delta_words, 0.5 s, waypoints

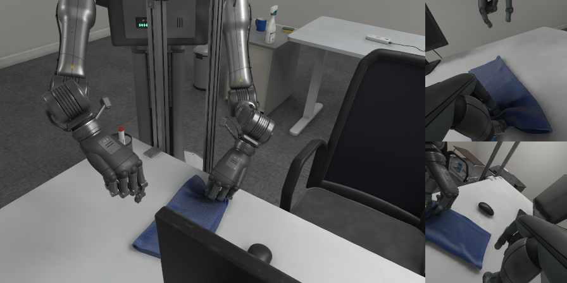R -177 579 618, 2 100 -1, 89 -2 -46, 31, tips 18 22 148, 17 90 149, 8 52 88, -12 48 79, -25 46 71. L 29 721 779, -28 95 12, 43 2 90, 0, tips 19 -41 148, 19 -65 150, 8 -51 87, -12 -48 77, -25 -47 70. Camera 1482, 3 56 82, 100 -5 0

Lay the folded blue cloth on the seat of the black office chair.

R right 0 tipaway 0t500500500i501500500m500501500r500500500l500500499 L up 46 tipaway 0t501480493i504521492m500500492r500500493l500500494
